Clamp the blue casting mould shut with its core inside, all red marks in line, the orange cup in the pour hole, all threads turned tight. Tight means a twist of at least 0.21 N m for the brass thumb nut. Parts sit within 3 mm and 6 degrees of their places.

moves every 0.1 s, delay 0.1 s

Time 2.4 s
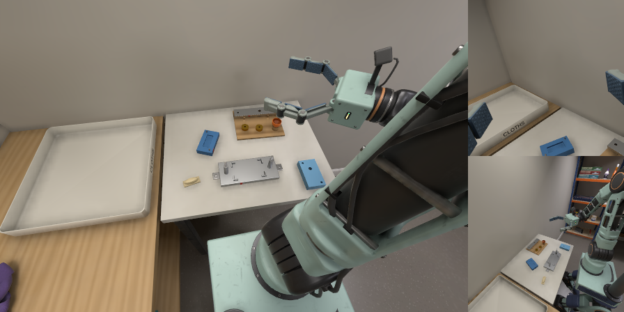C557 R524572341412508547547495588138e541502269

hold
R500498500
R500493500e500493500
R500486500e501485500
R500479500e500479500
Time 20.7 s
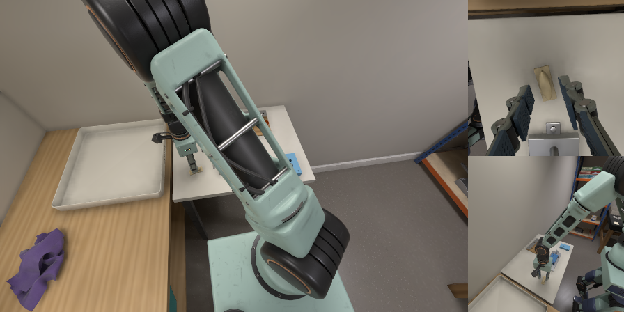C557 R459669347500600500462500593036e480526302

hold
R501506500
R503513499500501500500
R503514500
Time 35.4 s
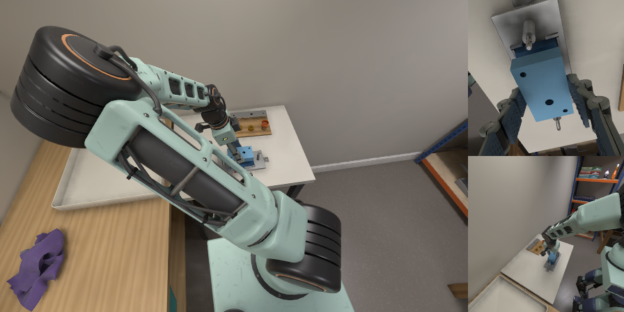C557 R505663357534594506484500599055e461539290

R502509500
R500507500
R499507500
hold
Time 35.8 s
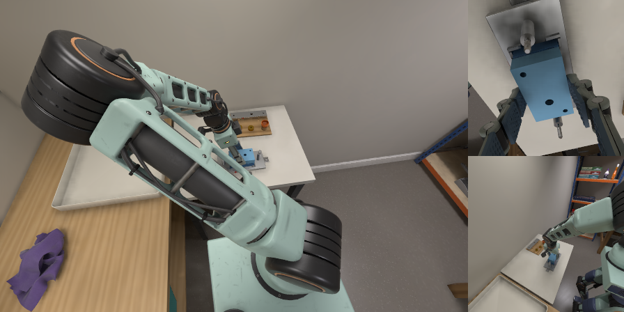C557 R505666357534594506484500599055e460540291

hold
R500501500500500500516
hold
hold
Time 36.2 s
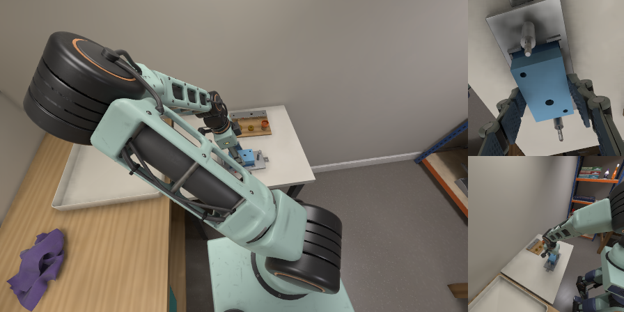C557 R505667357534594506484500599066e460541292

hold
hold
hold
R500492500
R499482501501500500484
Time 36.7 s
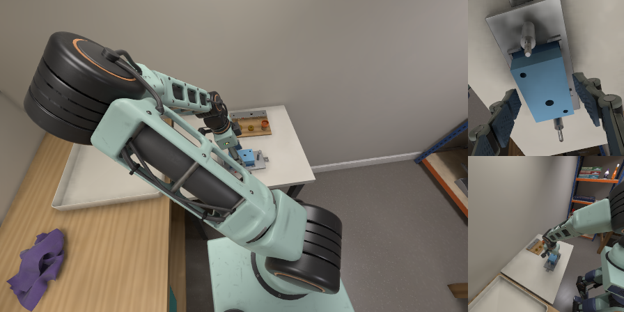C557 R505665357534594506484500599072e460540291

R500472507502500502500
R501468516503500505500
R504476530506499509500
R506487543508498511500
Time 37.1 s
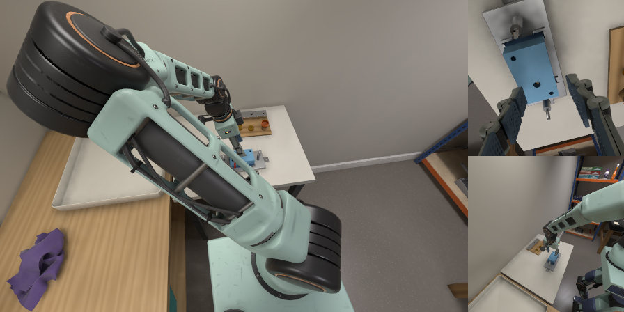C557 R505654364527596511484493598056e468531291

R507495549508498512500
R508499550508499513500
R508501550506499512500
R509502550502499509500
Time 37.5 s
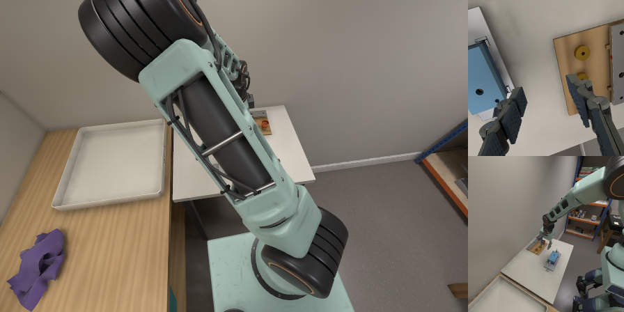C557 R508653385509597521485480597056e482527306

R508505549498500507500e515523541
R508507549495500505500e512532543
R508508549492500503500e514540545
R509509547490501502500e517547546
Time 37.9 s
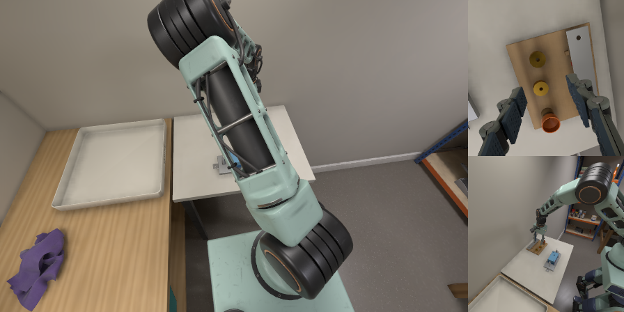C557 R512655404502599515486485598056e487536320

R508513542490501501500
R506516536492500501500
R503516522495500501500
R501514510
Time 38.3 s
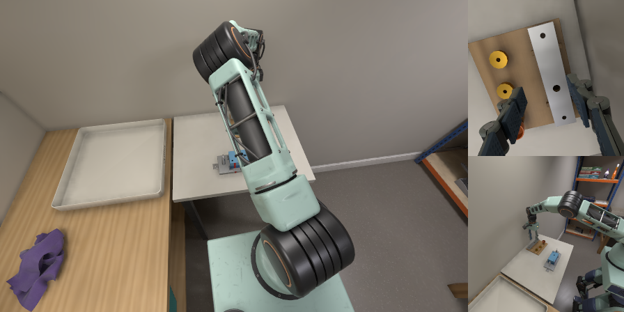C557 R515662421500600500487501599056e498561340

R500508503
R499503501
hold
hold
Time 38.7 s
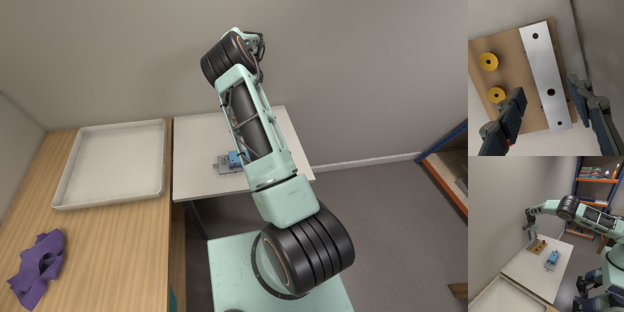C557 R515664422500600500487500599056e498562341

hold
hold
R501506501
R501513502
R501518502
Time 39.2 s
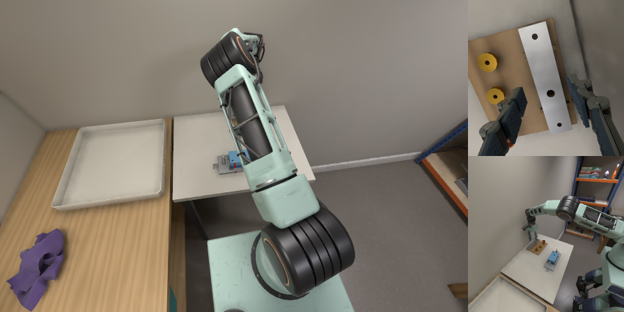C557 R515667422500600500487500599056e499564342

R501518502
R501515501
R500511500
R500506500
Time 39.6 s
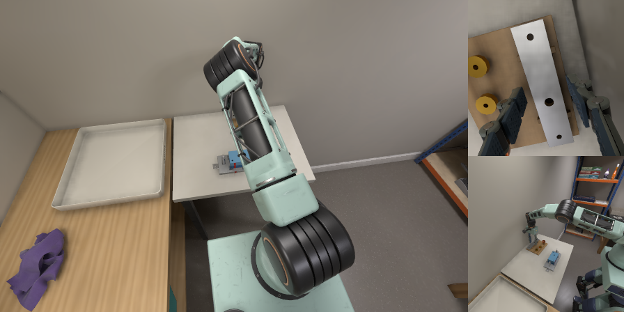C557 R515673423500600500487500599056e499568343

hold
hold
hold
R500500500500500500460
R500500500500500500460
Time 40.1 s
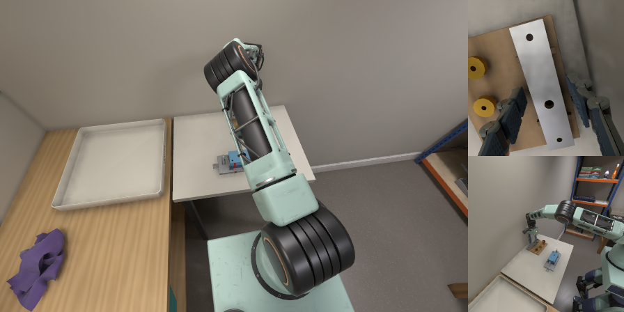C557 R515674423500600500487500599054e499568343

R500500500500500500460
R500500500500500500460
R500500500500500500490
R500500500500500500490
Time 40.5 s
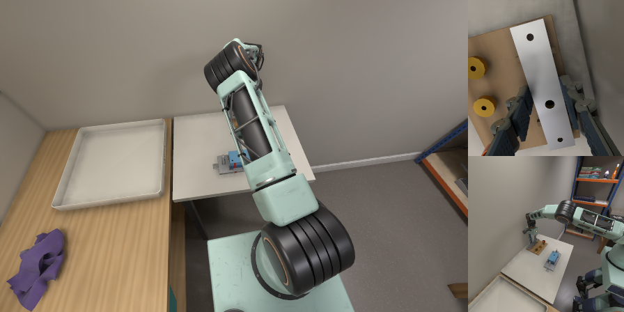C557 R515674423500600500487500599037e499568343

R500496500500500500490
R500488500
R500476499
R500465498
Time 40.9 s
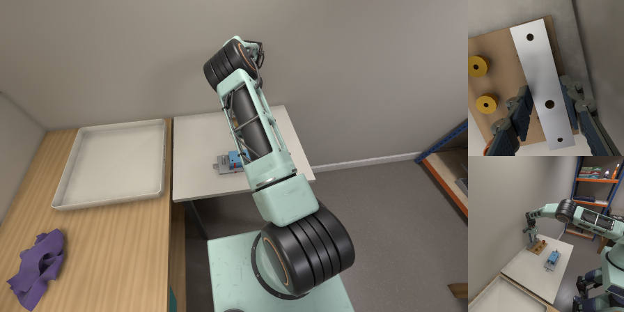C557 R515670422500600500487500599037e499567343

R498461488
R494467471e483462477
R491477456499499500500e477459469
R489487449
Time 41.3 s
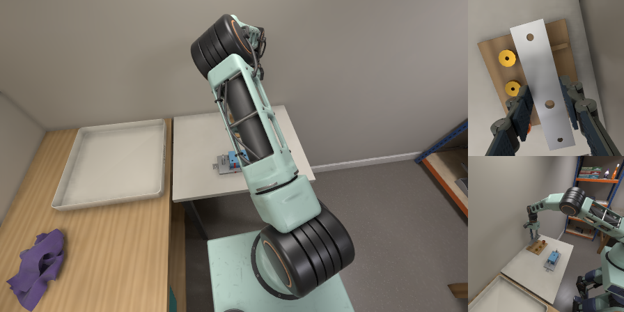C557 R513656414500600501487499599037e496554336

R489494447499499500500
R489496446499499500500
R490495445
R490495446498499500500
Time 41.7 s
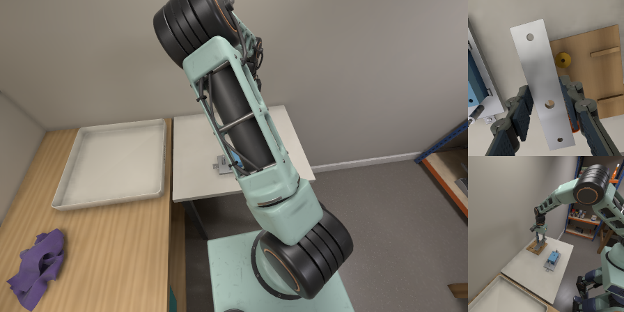C557 R509652388500600501485499599037e488533317

R489496447498498500500e493475465
R489497449
R492501460
R496508476499499500500
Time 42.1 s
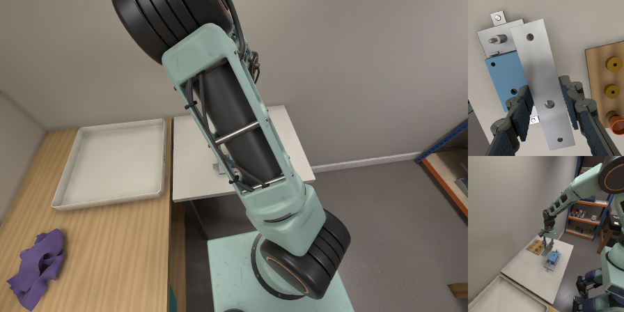C557 R505651369500600500483500599037e486525306

R498511490
hold
hold
hold
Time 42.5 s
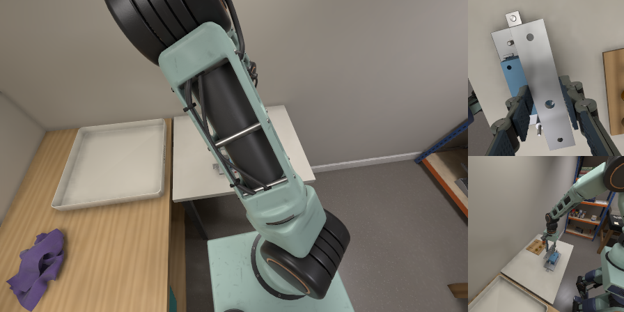C557 R504654365500600499483501598037e486524303

hold
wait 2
R500500501
hold
hold
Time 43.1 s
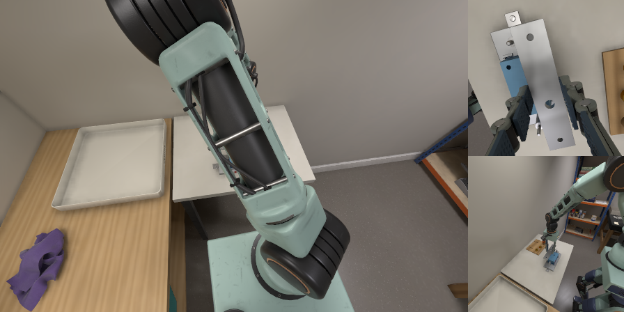C557 R504654365500600499483501598037e486524304

hold
R501501492
R503503484500501500500
R503503481
R503504483
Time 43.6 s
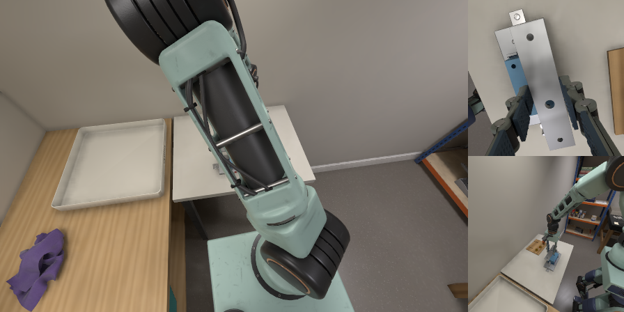C557 R505655361500600500484500599037e487522301

R501507490500500499500
R500509497
R500510500
R500510501
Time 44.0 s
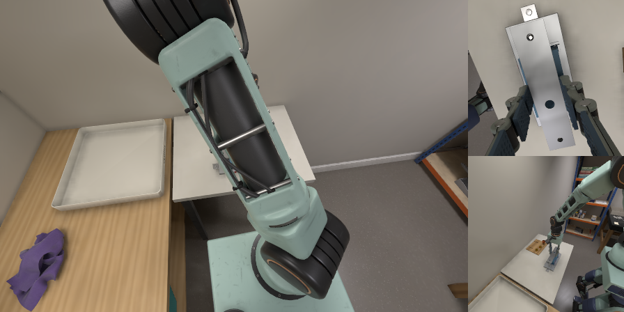C557 R506658357501600500484500599037e486522302

R500506500
hold
hold
R500501500
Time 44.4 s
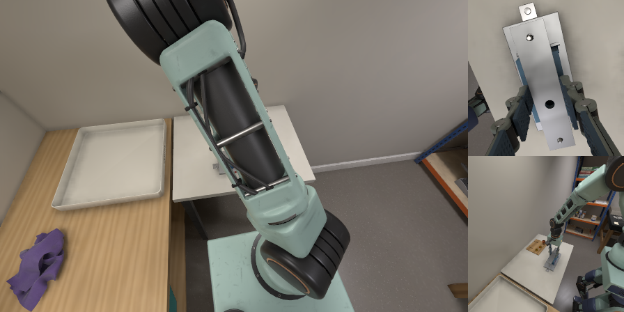C557 R506660357501600500484500599037e486523303

R500502500
R500502500
R500502500
hold
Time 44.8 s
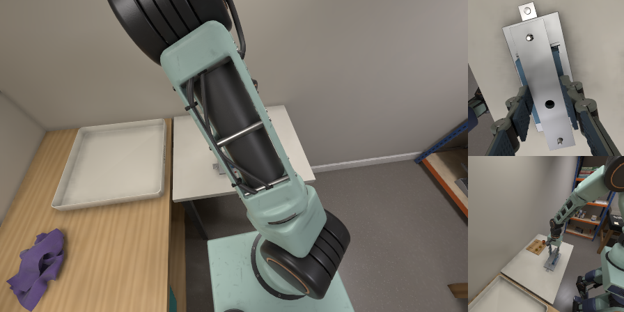C557 R506661357501600500484500599037e486524304

R500502499
R500504500
R500505500
R500505500
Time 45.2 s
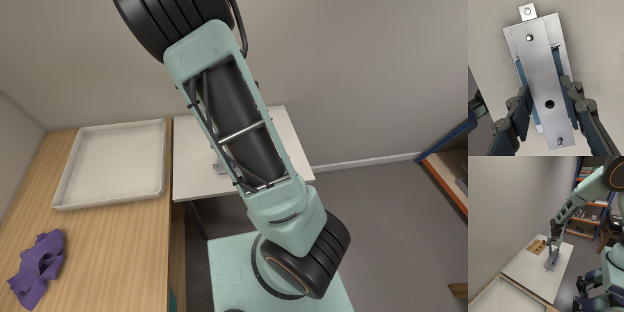C557 R505662357500600500484500599037e486524305

hold
hold
R500501500
R500498500
R500495500
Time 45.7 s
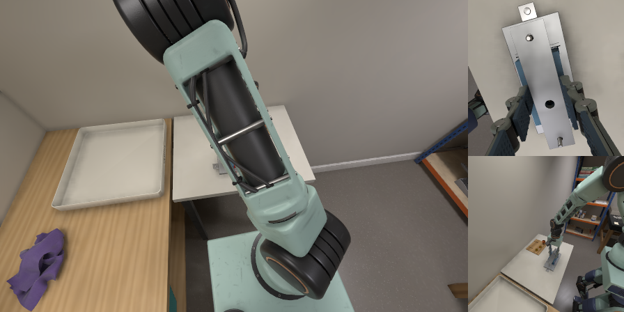C557 R506662357500600500484500599037e486524305

R500493500
hold
hold
hold
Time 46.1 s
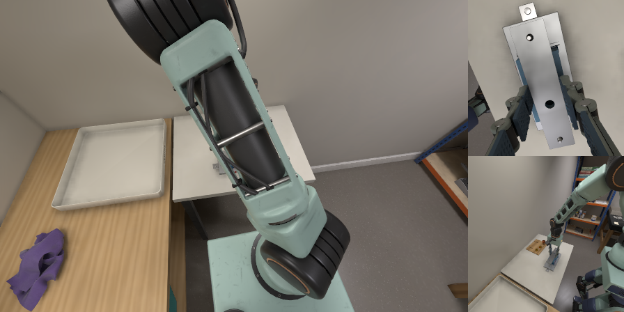C557 R506660357501600500484500599037e486523303

R500500500501500499500
R500501500501500498500
R500502499
R500503500
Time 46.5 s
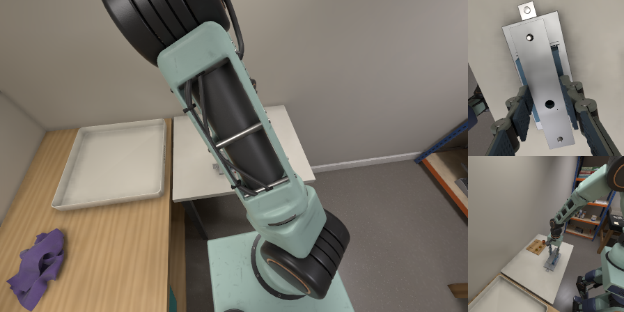C557 R506661357503600501484500599037e485523303

R500502499
R500502499
R500503499
R500504500
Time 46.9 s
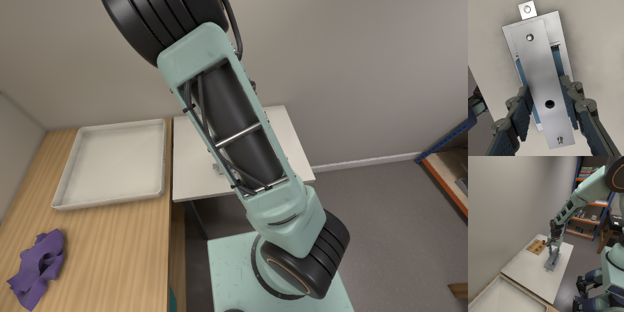C557 R506662357503600501484500599037e485524303

R500503501
hold
hold
R500500500500500500515
